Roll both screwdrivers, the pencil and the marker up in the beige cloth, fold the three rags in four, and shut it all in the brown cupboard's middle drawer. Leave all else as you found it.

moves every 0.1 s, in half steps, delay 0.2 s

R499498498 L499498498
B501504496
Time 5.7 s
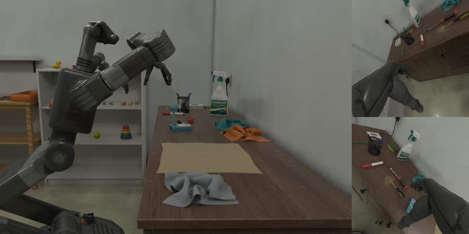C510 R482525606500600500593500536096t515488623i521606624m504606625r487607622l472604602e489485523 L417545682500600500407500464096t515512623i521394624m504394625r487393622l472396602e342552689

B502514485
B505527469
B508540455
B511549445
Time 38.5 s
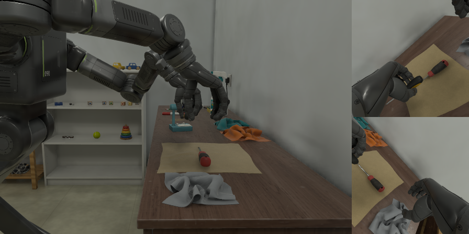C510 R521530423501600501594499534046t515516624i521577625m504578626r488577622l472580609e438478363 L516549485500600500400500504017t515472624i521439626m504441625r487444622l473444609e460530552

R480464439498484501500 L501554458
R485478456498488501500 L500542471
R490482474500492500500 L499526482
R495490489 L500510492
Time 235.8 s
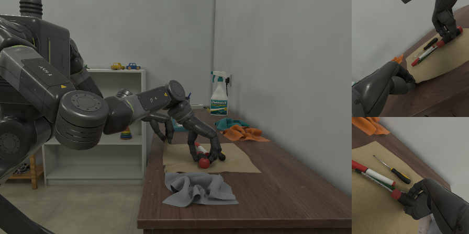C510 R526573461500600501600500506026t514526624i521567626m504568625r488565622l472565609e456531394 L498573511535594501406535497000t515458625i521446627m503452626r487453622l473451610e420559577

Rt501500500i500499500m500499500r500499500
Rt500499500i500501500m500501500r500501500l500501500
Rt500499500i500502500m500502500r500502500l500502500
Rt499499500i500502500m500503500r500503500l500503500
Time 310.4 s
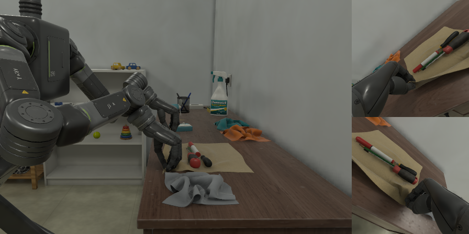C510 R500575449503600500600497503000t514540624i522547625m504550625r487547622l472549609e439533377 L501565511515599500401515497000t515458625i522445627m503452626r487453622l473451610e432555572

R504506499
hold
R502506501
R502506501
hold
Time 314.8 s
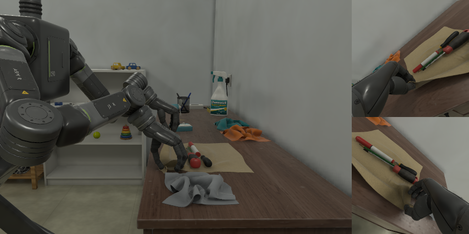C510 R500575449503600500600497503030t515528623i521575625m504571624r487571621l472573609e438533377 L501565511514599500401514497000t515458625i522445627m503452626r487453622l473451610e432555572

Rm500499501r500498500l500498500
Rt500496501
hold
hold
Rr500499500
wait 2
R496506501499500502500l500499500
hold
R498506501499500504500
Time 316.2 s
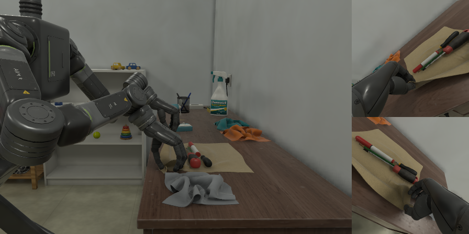C510 R500575449500600500600500503031t515527623i520575625m504570625r487567621l472569609e439533377 L501565511514599500401514497000t515458625i522445627m503452626r487453622l473451610e432555572

Rt500498501
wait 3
Rm500499500
hold
hold
Rt500502500i500498501m500499500
Rt500507499i500496500m500498500r500499500
Rt500509498i500494499m500497499l500499500
R496508499t500508498i500493499m500497499r500498500l500498500
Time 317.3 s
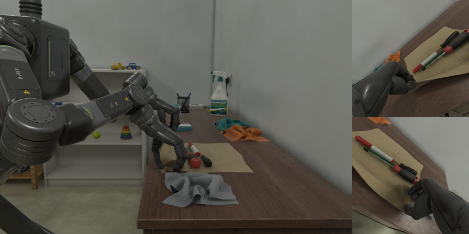C510 R500575449500600500600500503030t515527624i520575625m504569625r487567621l472569609e439533377 L501565511514599500401514497000t515458625i522445627m503452626r487453622l473451610e432555572

Rt500506498m500497499
Rt500503499r500498500l500498500
R496508501t500502500i500497500m500498500l500498500
Ri500497500
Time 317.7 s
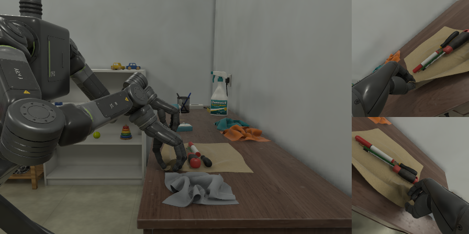C510 R500575449500600500600500503015t516536622i520569624m504565624r487565621l472567609e439533377 L501565511514599500401514497000t515458625i522445627m503452626r487453622l473451610e432555572

Rt500501500r500499500
Rt500502500i500497500m500498500r500498500l500499500
Ri500496500l500498500
Rt500502500m500498500
Rt500502500r500498500l500498500
Rt500503500i500497500m500498500
Ri500496500r500498500l500498500
Rt500503499m500498500
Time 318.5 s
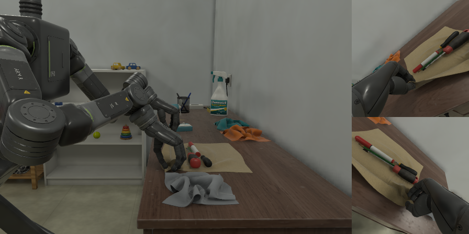C510 R500575449500600500600500503010t516539622i520566625m504561624r487561621l472563609e439533377 L501565511514599500401514497000t515458625i522445627m503452626r487453622l473451610e432555572

Ri501495499m500498500r500498500l500498500
Rt500503499m500498500
Rm500498500r500498500
Rl500499500
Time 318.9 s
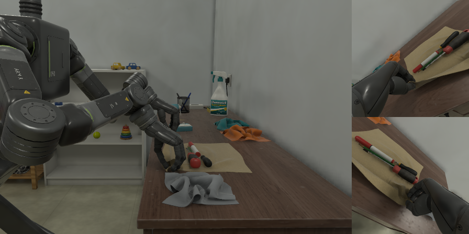C510 R500575449500600500600500503005t516541622i521564624m504559624r487560621l472561609e439533377 L501565511514599500401514497000t515458625i522445627m503452626r487453622l473451610e432555572

hold
Ri500497500
hold
R494510500m500499500l501499500
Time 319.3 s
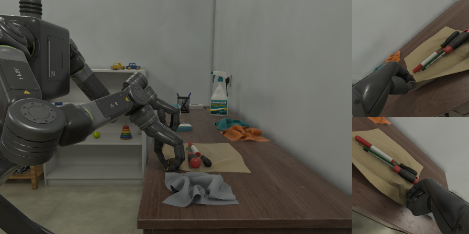C510 R500575449500600500600500503004t516542622i521563624m504558625r487558621l472560609e439533377 L501565511514599500401514497000t515458625i522445627m503452626r487453622l473451610e432555572

R494510500t500502500r500499500
R494508500i500497499
Rt500503499m500498499
Ri500496499r500499500l500499500
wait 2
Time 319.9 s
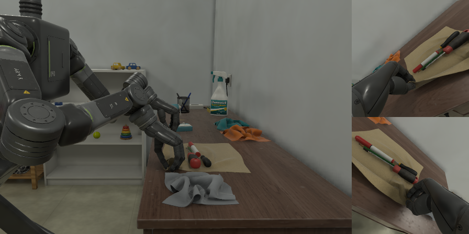C510 R500575449500600500600500503003t516542622i521563624m504558624r487556621l473558609e439533377 L501565511514599500401514497000t515458625i522445627m503452626r487453622l473451610e432555572

hold
R498502501t501508497i499494499m500497499
R496504501t501511496i499492498m501496499
Rt501511496
R496504499i500492498
Rt501510496m500495498r500499500l500499500
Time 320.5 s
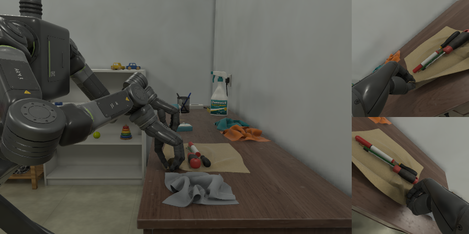C510 R500575449500600500600500503000t516544621i521562625m504557625r487556621l473558609e440533377 L501565511514599500401514497000t515458625i522445627m503452626r487453622l473451610e432555572

hold
Rt501510496i499491497
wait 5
R496500501
R496496501500500500500
R498490501499498498500
R500486500r500499500
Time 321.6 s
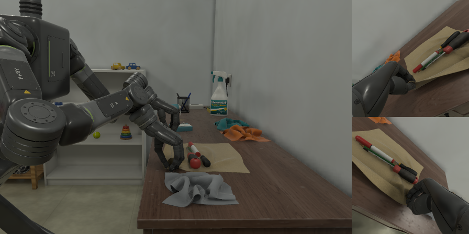C510 R500575449500600500600500503000t516545621i521561625m504557625r487556621l473557609e440533377 L501565511514599500401514497000t515458625i522445627m503452626r487453622l473451610e432555572

R502480501499498496500
R503480503499500498500l500499500
R505480503
R507480502
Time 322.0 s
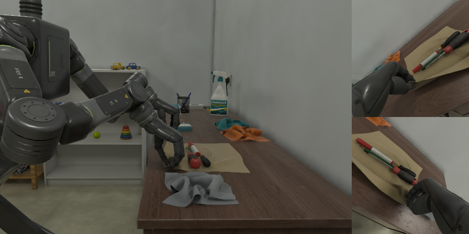C510 R500572449501600500600499504000t516545621i521561625m504556625r487555621l473557609e440532377 L501565511514599500401514497000t515458625i522445627m503452626r487453622l473451610e432555572

R509480502
R509484502
R507486502
R504490501
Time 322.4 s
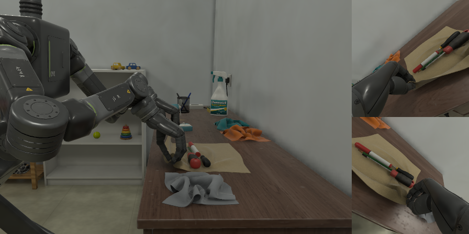C510 R502569449501600500600499503000t516545621i521561625m504556625r487555621l473556609e442531378 L501565511514599500401514497000t515458625i522445627m503452626r487453622l473451610e432555572

R502492501
hold
R500496500
hold
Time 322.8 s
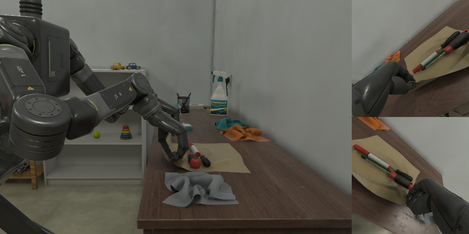C510 R503568449501600500600499504000t516545621i521561625m504556625r487555621l473556609e442531378 L501565511514599500401514497000t515458625i522445627m503452626r487453622l473451610e432555572

hold
R498496501 L501498502501500502500
R500494500 L502496501
R504490499 L504492501499500502500
R506488498 L506492500499500502500
R508484498 L509490502499500504500
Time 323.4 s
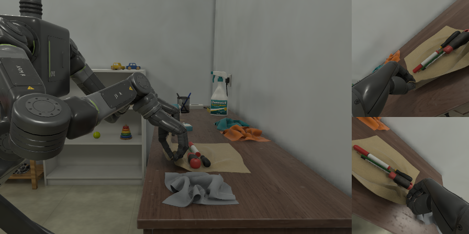C510 R503567449501600500600499504000t516545621i521561625m504556625r487555621l473556609e443530378 L501565511513599500401513497000t515458625i522445627m503452626r487453622l473451610e433554572

R510482497 L511490501502500506500
R512480497 L513488501
R511480495 L513488501499500504500
R509480495 L511488501499500504500
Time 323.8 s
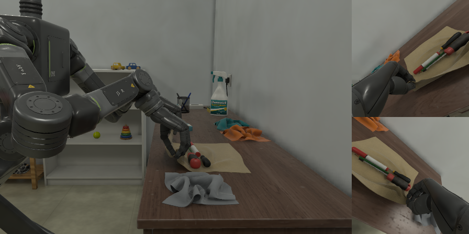C510 R505564448501600500600499503000t516545621i521561625m504556625r487555621l473556609e444529378 L504563511510599500401510497000t515458625i522445627m503452626r487453622l473451610e436553570

R510482497501502502500 L511486503499500504500
R512482497 L511488503501500504500
R514482498 L513490501499500504500
R514484498 L513490501499500504500
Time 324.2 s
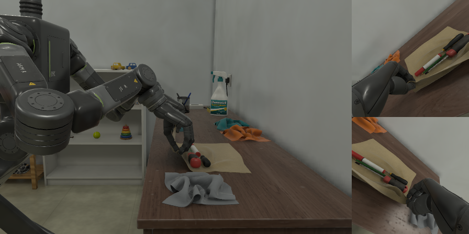C510 R507561447500600500600500503000t516545621i521561625m504556625r487555621l473556609e445528378 L506561512507600500400507497000t515458625i522445627m503452626r487453622l473451610e439552569

R514484498 L513490501499500504500
R514484498 L511490503501500504500
R516484498 L511492503501500504500
R516486499 L511490501499500504500
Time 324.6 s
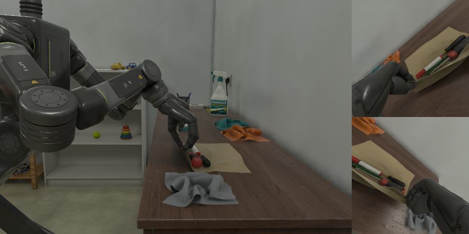C510 R511558447500600500600500503000t516545621i521561625m504556625r487555621l473556609e447527379 L509560512504600500400504497000t515458625i522445627m503452626r487453622l473451610e441550568

R515486500 L511492501499500504500
R512486499 L511492501499500504500
R512488497 L509492502
R510490499 L507492502501500502500
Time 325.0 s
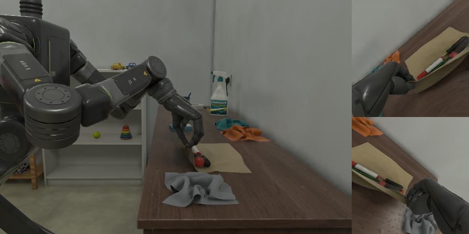C510 R514556447500600500600500503000t516545621i521561625m504556625r487555621l473556609e448526380 L511559512501600500400501497000t515458625i522445627m503452626r487453622l473451610e444548566

L502496501501500502500
L501496502
R498498501
hold
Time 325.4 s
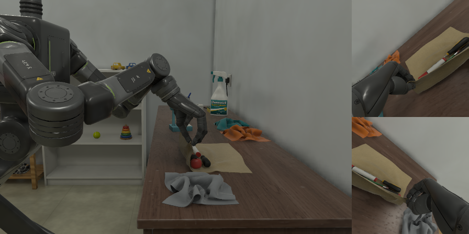C510 R515555446500600500600500503000t516545621i521561625m504556625r487555621l473556609e449525381 L512558512499600500400499497000t515458625i522445627m503452626r487453622l473451610e445548566

hold
hold
hold
R500498500 L500500500
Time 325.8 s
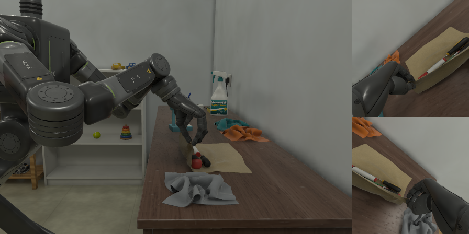C510 R515555446500600500600500503000t516545621i521561625m504556625r487555621l473556609e449525381 L512558512499600500400499497000t515458625i522445627m503452626r487453622l473451610e445547566

R504498501 L502500501
R509500502t501511495 L509502502
R513502502501498502500 L513502502501500502500
R515502502 L517504501
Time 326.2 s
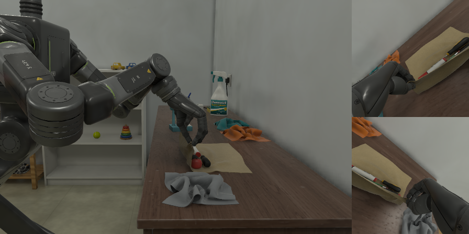C510 R516555446500600500600500503000t516545621i521561625m504556625r487555621l473556609e449525381 L513558512499600500400499497000t515458625i522445627m503452626r487453622l473451610e445547566

R519502501499500502500 L519504501499500502500
R520502503499500502500 L519506501499500502500
R521504502499500504500e513492511 L519506501499500502500
R520504503m500495498 L519506501501500502500
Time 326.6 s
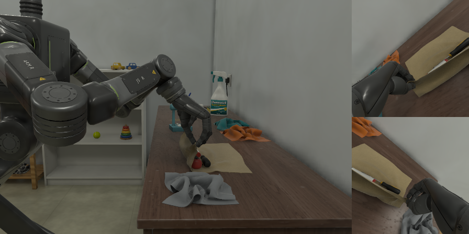C510 R520556446498600500600502503000t516545621i521561625m504556625r487555621l473556609e451525383 L516559512498600500400498497000t515458625i522445627m503452626r487453622l473451610e447546564

R519504501501500502500 L520506503501500504500
R519506501501500504500 L518506503
R519506501499500504500 L517506501499500502500
R518508503499500504500 L515510502499500504500
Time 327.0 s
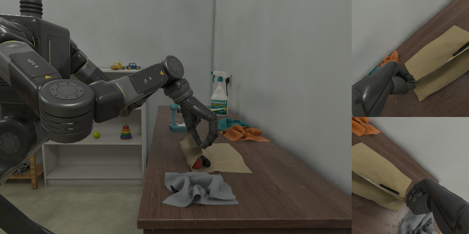C510 R524558446495600500600505503000t516545621i521561625m504556625r487555621l473556609e453524385 L521561512495600500400495497000t515458625i522445627m503452626r487453622l473451610e448545563

R518510503499500504500 L515510502
R517512501499500504500 L513510502499500504500
R516512499499500504500 L513510502499500504500
R515512502499500504500 L513512502500500506500
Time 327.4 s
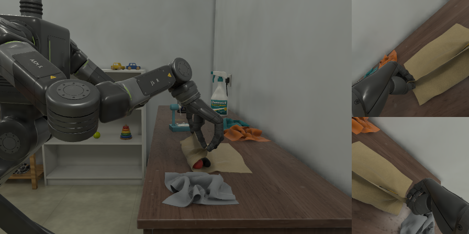C510 R528560447492600500600508503000t516545621i521561625m504556625r487555621l473556609e455524388 L524563512493600500400493497000t515458625i522445627m503452626r487453622l473451610e450544561

R515512502499500504500 L513510502
R515512502501500504500 L513510501499500504500
R515514500502500506500 L511512501499500504500
R515514500500500506500 L511512501500500506500
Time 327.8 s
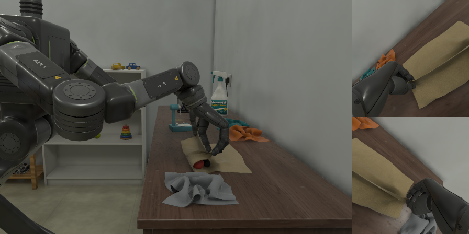C510 R531563447489599499599511503000t516545621i521561625m504556625r487555621l473556609e457525390 L526566512489599500401489497000t515458625i522445627m503452626r487453622l473451610e451543560

R513514501499500504500 L509512502500500506500
R509516504499500504500 L509512502500500506500
R507518502500500506500 L507512502500500506500
R506520500500500506500 L504512501
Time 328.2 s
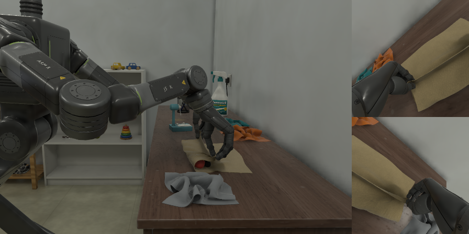C510 R534566447485599499599515504000t516545621i521561625m504556625r487555621l473556609e459525393 L529569512485599499401485497000t515458625i522445627m503452626r487453622l473451610e453542558

R506518500500500506500 L502512501499500504500
R504520501 L501514502499500504500
R502518501499500502500 L501512502499500504500
R500518500499500502500 L498512501
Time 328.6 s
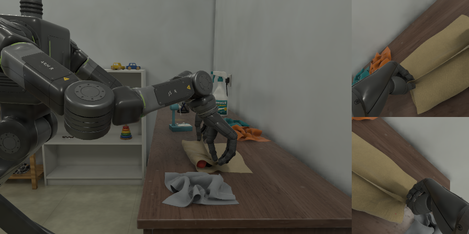C510 R535570447481598499598519504000t516544621i521561625m504556625r487555621l473556609e460526396 L530571512481598499402481497000t515458625i522445627m503452626r487453622l473451610e453541557

R498514501 L496510501
R496512501t501511496
L497504503
R498502501
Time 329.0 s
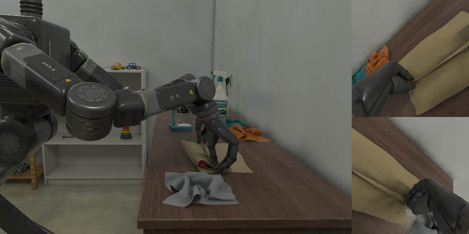C510 R535573447479598499598521504000t516545621i521561625m504556625r487555621l473556609e460527397 L529574512480598499402480497000t515458625i522445627m503452626r487453622l473451610e453542557

Ri500491498r500499500 L498500501
Rl500499500
Rt500510496
Ri500490497m500498500
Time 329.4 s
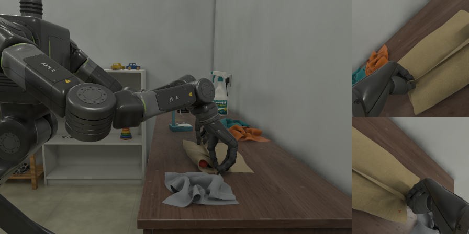C510 R535574447479598499598521504000t517546621i521561625m504552623r487554621l472556609e460527397 L529574512480598499402480497000t515458625i522445627m503452626r487453622l473451610e453542557

Rr500499500l500499500
Rt501511496
Rt501511495l500499500
Ri499489496m500498499r500499500 L496498501501500502500
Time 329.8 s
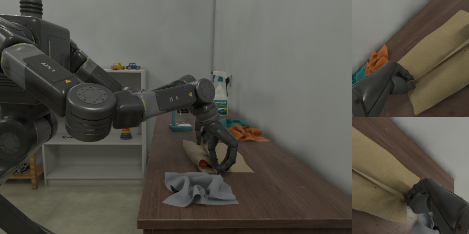C510 R535574447479598499598521503000t516547621i522561625m504551623r487553621l472555609e460527397 L529574512480598499402480497000t515458625i522445627m503452626r487453622l473451610e453542557

R496498501l500499500 L494496502
R496498501501502502500 L494496502501498504500
R494498502501502504500 L492496502501498504500
R494498502 L490496503501500504500
